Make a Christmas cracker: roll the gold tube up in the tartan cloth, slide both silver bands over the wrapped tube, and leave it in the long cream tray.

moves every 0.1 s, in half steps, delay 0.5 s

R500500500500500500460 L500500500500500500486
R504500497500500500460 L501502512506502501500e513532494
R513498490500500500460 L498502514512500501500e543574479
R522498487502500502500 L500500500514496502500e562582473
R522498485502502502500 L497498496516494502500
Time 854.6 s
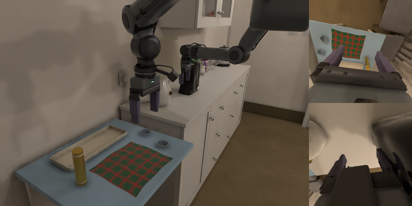C522 R550607615500600500554500584094e612549550 L491577408500600500446500416094e521477350

R520496484502502500460 L496500500516494502500e546542485
R520496488502502500460 L497500506516496502500
R535496476502502502473 L494498513526496503500e552532486
R568492454503502506500 L485498524545494508500e582552486
R593490433503504506500 L476496531561498515500e606574493
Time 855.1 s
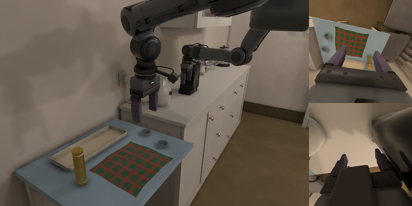C522 R553607613499600501554500584078e614550547 L491577410499600509447507415080e529489346

R602488426505506507500 L469492539567508528500e604580507
R588484424507506507500 L458488545561522544500e581568516
R568482420505506507500 L454490547547534562500e548550518
R539480414505506507500 L452490549529542576500e518536518
R511478411505504507500 L450490550512548584500
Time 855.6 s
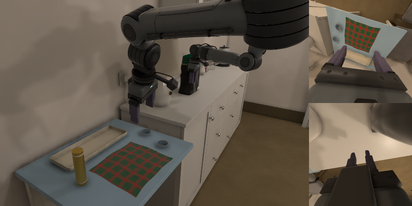C522 R565605605496600503556500583030e624555537 L488577414494592538450531419080e545501342

R483478407505504507500 L447492552501548591500
R454476402505506509500 L445494554493548594500
R436474398505506509500 L445496556484548595500
R426472394505504509500 L443496556480546596500
R422472394505504509500 L443496556476546598500
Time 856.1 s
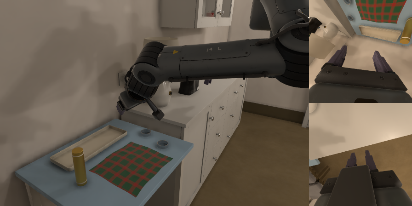C522 R583599580489599510560498580030e648556506 L475574427474555579410517459080e561517346

R424472394505506509500 L445498554474544598500
R422472394505506509500 L443496554472544597500
R422472398503504508500 L445498552470542597500
R417472401503504508500 L446498548470540595500
R413470403505506509500 L450500546471538591500
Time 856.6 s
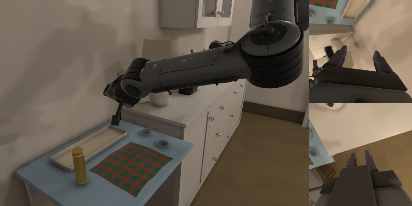C522 R568593554483597517564498577030e664554520 L461573440469541586420441499080e550518349

R410468409505506507500 L452498545471536589500
R412466415505504507500 L457498541471534587500
R419470424505504507500 L461500536472534581500
R431474437503504506500 L466500534475532575500
R449480454502502504500 L470498531477528572500
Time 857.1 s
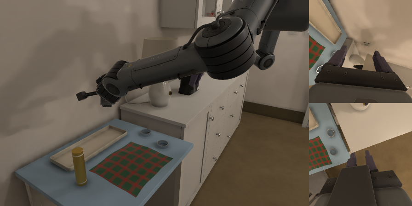C522 R547585526477594523568499573030e645554547 L447572455470535589504407538080e531517357

R477490477 L477502523478526566500
R495498495500500502500 L482502518481524558500
L488500513484522552500
L493500507487516539500
L496500500494506519500
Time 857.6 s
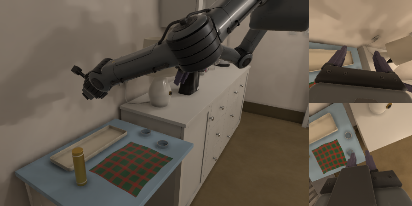C522 R526577505472592529572500570030e613551543 L436572465472534590577452542080e518516368

hold
L500500500500500500500
hold
hold
B498503504
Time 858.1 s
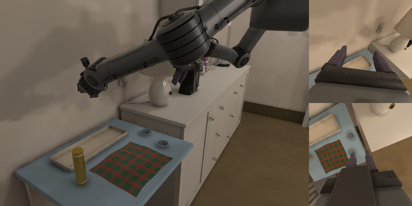C522 R524577504471591529572500570030e609550541 L432572469473534590596499529080e513514373

B491512515
L500500496 B481524531
B473535545
B469539551
B471537548
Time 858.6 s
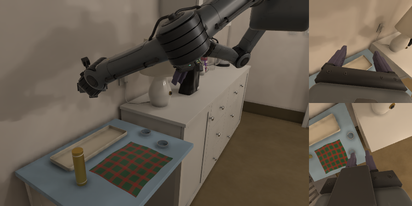C522 R524577504471591529571500570030e609550541 L432572469473534590596500529080e513514373

B477529538
B487517523
hold
hold
hold
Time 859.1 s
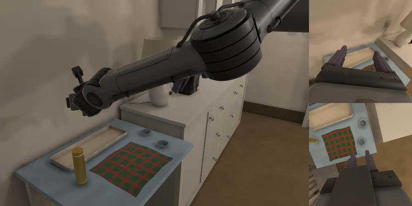C522 R522577470467591524561500579030e602550523 L436572422460534585591500542080e527514343

hold
hold
hold
hold
R500502500 L500502500
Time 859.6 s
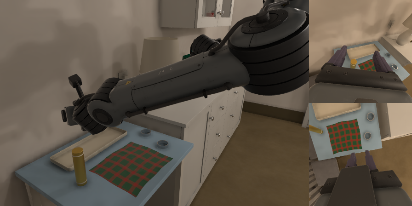C522 R522577458466591523556500583030e598550511 L439572405456534583588500547080e538514327

R500508500e500508500 L500508500e500508500
R500518500e500520500 L500518500e500518500
R500528500e500530500 L500528500e500530500
R500536500e500536500 L500536500e500536500
R500544500e502540502 L500544500e500542502
R502550500e502540502 L500550500e500544504
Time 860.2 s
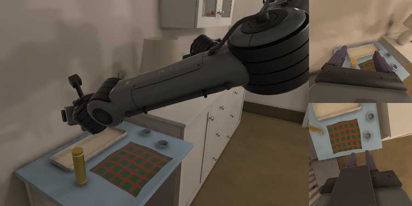C522 R522577457466591523556500583030e598550511 L439572405455534583588500547080e538514327

R500548500e502540502 L500548500e500544504
R500542500e500540500 L500542500e500540500
R500540500e500540500 L500538500e500540500
R500538500e500540500 L500536500e500538498
R500538500e500540500 L500538502e500540500
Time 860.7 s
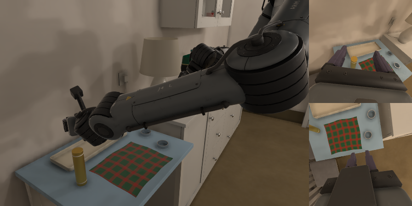C522 R522585457466591523556500583030e598558511 L439581405455534583588500547080e538522327

R500540500e500540500 L500542500e500542500
R500540500e500540500 L500540500e500540500
R500538500e500540500 L500538500e500538498
R500540500e500540500 L500538500e500540500
R500538500e500540500 L500538500e500540500
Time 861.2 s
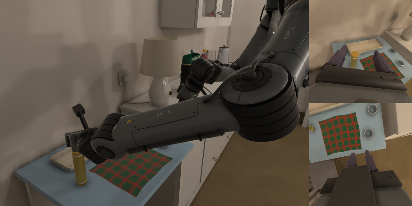C522 R523598457466591523556500583030e598569511 L439593405455534583588500547080e537534327

R500540500e500540500 L500540500e500540500
R500540500e500540500 L500542500e500540500
R500540500e500540500 L500540500e500540500
R500540500e500540500 L500538500e500540500
R500540500e500540500 L500540500e500540500
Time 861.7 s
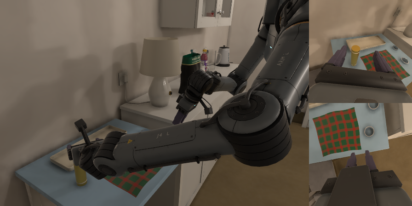C522 R522609457466591523556500583030e598580512 L439604405455534583588500547080e537545327

R500540500e500540500 L500540500e500540500
R500540500e500540500 L500540500e500540500
R500540500e500540500 L500540500e500540500
R500536500e500540500 L500538500e500538498
R500530500e498540498 L500530500e500536496
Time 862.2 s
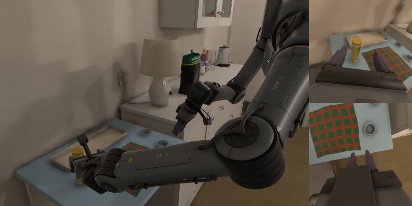C522 R522620457466591523556500583030e598592512 L439615405455534583588500547080e537556327

R500522500e498534498 L500520500e501528494
R500512500e498518498 L500512500e500514496
Le500504500
hold
hold
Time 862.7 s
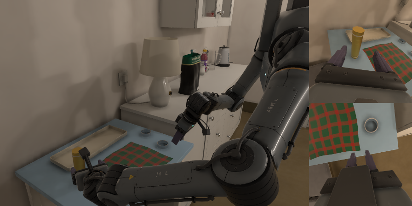C522 R523631457466591523556500583030e598603512 L439626405455534583588500547080e537567327

hold
hold
L480508512500500500490
R500500500 L463516526500502500500
L459518539
L460520544
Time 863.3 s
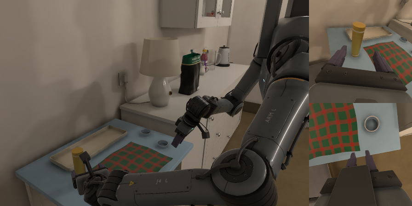C522 R522634457466591523556500583030e598607511 L439629405455534583588500547080e538571327

L471522543
L477518540
L482516534
L484512528
L490506515
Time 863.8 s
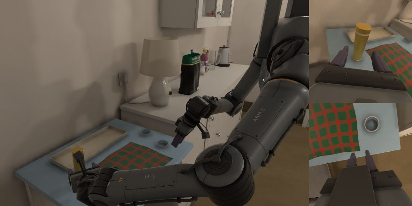C522 R522633458466591523556500583030e598607511 L432632411456534583589500546070e532573335

L498504504
hold
L502500500498500500464
L500500500
hold
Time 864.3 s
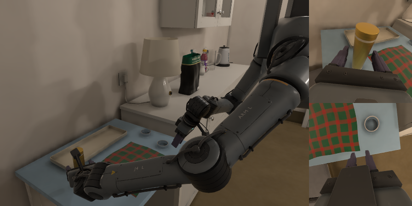C522 R522634458466591523556500583030e598607511 L426636421456534583589500546070e525576347

L500500500
hold
hold
hold
hold
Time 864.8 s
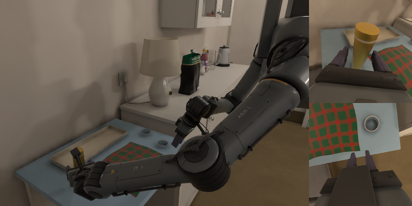C522 R522634457466591523556500583030e598607511 L426637421456535583589500547070e525576348

hold
L500500500500500500493
L500500500500500500504
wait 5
R499488506495496511500 L502470500
R501476512489492525500 L506444503500496496500
R498474514488486531500 L521458511499478474500
R495474511490478535500 L542488521500460452500
R495478509490470535500 L557506527497448439500
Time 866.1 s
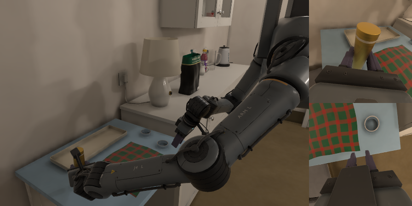C522 R523634457466591523556500583030e598607511 L426637421456535583589500547040e525576348

R491480507490462535500 L563516528496444435500
R488482501492456533500 L565518528496442433500
R488486501496450530500 L567520528496440431500
R490490501499446526500e477400586 L569520531496440431500
R492494499503442523500e498424564 L573520531496442431500
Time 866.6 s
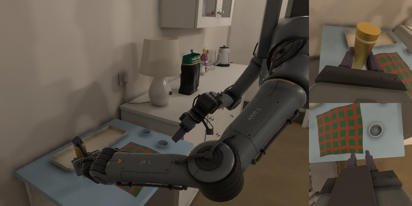C522 R522628460445583511545518588030e601603528 L431629423451544575578484560040e530574338

R493498495510438517500e502440547 L575520531497442429500
R493502493515436510500 L577518532497442429500e455502591
R491506495522436503500 L576514535495442429500e446476582
R490512497529440495500 L576514535495442429500e445458570
R490516497534446488500 L573510533496446433500e451448554
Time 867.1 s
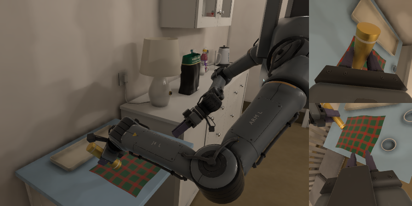C522 R519624460425563478497530595030e594579556 L450634431457578546514455588040e530578342

R492518499539452481500 L569512529497450439500e459450539
R492522499543460477500 L548524520497466457500e475468527
R492524501545468475500 L527536511499482476500e487488521
R492524499546476473500 L511526505499492488500
R490526499546484471500
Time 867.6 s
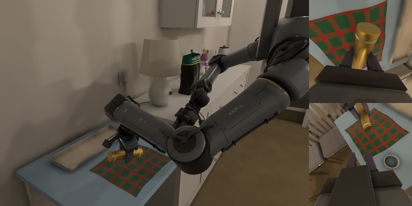C522 R518625459443565449443513581030e589564563 L471639440495596529441474576040e518576362

R488526497544490473500
R489526495539496477500
R491528491535500480500
R491526491530502484500e464486395
R495516493517502490500e478486431
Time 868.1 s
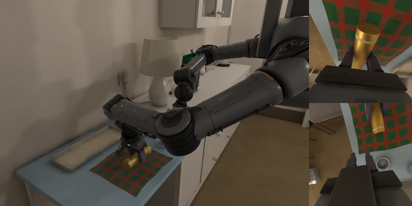C522 R516632460480593468418502558030e560547542 L482645445520594528418500557040e513569369

hold
hold
hold
L500518498e498498500
L500534500e498496502
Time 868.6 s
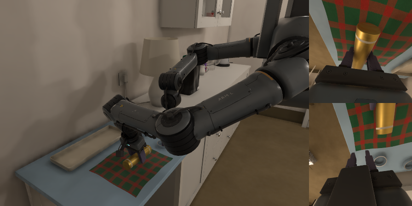C522 R513638458499600497417501556030e550544519 L482645444519594528418500557040e513569369

L500534500
L498524500
L500514500
L500504500
hold
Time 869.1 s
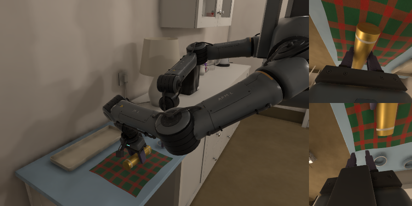C522 R513639458500600500418500557030e549543516 L482647444519594528418500557040e512569369

hold
hold
L500500500500500500516
hold
hold
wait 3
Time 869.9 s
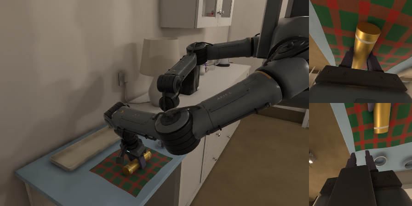C522 R513639458500600500418500557030e549543516 L482652444519594528418500557040e513569370

L500496500
L495476493e494478485
L490454481e485456472
L489452454493498505500e485446456
R498502498 L496462433485500510474e490444446
R493514489 L504476416478500513500e495444445
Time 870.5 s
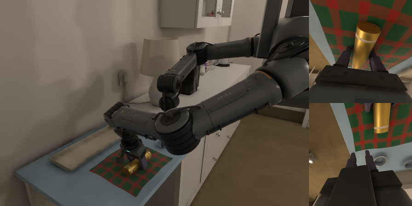C522 R513639458500600500418500557030e549543516 L482652444519594528418500557056e513569370

R489526478 L507488408476500515500e501448446
R485528474 L508502418478500513500e503462458
R485528476 L511516439480500512500e505484474
R488524484 L515528463482500512500
R490518487 L515536480485500510500
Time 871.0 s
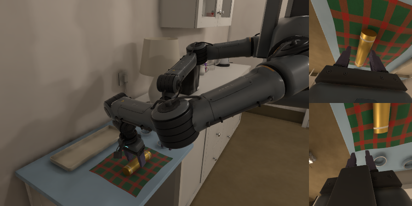C522 R513639458500600500418500557030e549543516 L480643435515596523417500556056e510558361

R495512491 L509526491
hold
hold
R498498500
hold
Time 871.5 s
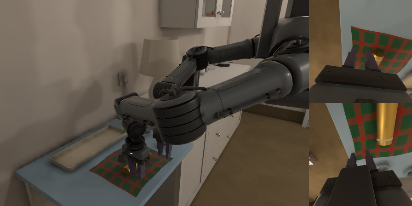C522 R509646452500600500418500557030e548547507 L483644416502600504417500556030e511551352

hold
L500500502
hold
hold
hold
R500518498 L500516498
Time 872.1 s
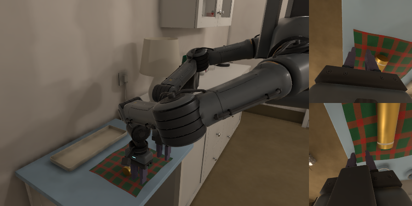C522 R508648451500600500418500557030e548548505 L484648415500600500417500556030e511552353

R498534498 L500532496
R498532498 L502532496
R498522498 L500522498
R498510500 L498512498
hold
hold
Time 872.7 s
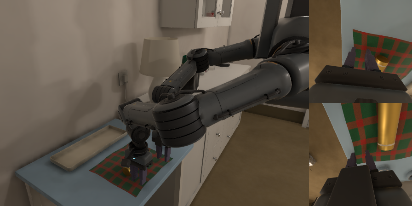C522 R508650451500600500418500557030e548549504 L484650415500600500417500556030e511553353

L500506498
R502504500 L500504498
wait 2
R502504500500500500490 L502504498500500500490
R502504500500500500490 L502504498500500500490
R502504500500500500490 L500504498500500502490
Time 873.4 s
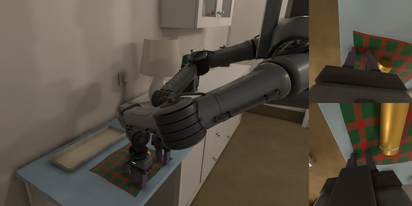C522 R508653450500600500418500557030e549552502 L484653415500600500417500556030e511555354

hold
L502504498500500500500
R502504500500500500490 L502504498500500500490
R502504500500500500490 L500504500500500500490
R502504500500500500490 L500504500500500500491
L502504500500500500495
R502504500500500500491 L502504498
R502504502500500500495
hold
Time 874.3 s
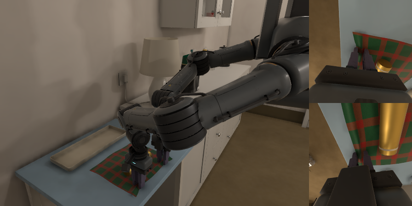C522 R508653450500600500417500556020e549552502 L484653415500600500417500556018e511555353

hold
hold
R506502499 L504500497
R511496495 L511496493
R515490492 L515490490
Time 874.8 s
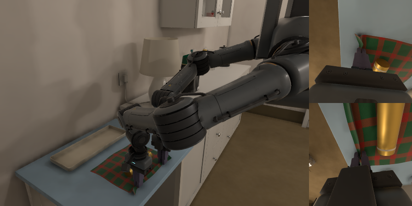C522 R508653450500600500417500556008e549552502 L483653415500600500417500556002e511555354

R517486490 L518486488
R518484488 L516484488
R517484490 L516484488
R513488494 L511488491
R504494497
